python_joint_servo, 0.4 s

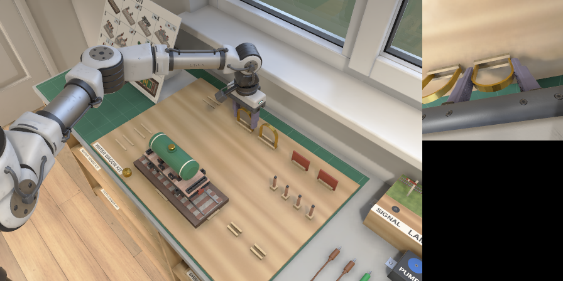R joints -28 87 100 67 -91 -79 -30, 871 -56 47, 1 0 -100, 16 99 0, 63. Torso joints 640. Base. Camera 236 -476 817, 49 44 -75, 62 -78 -5
arm.servo_j([-0.495, 1.519, 1.749, 1.176, -1.586, -1.381, -0.523])
arm.gripper.move(0.063)
torso.move(0.640)
base.move(0.000, 0.000, 0.000)

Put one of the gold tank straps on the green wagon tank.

arm.servo_j([-0.504, 1.534, 1.736, 1.192, -1.591, -1.398, -0.520])
arm.gripper.move(0.058)
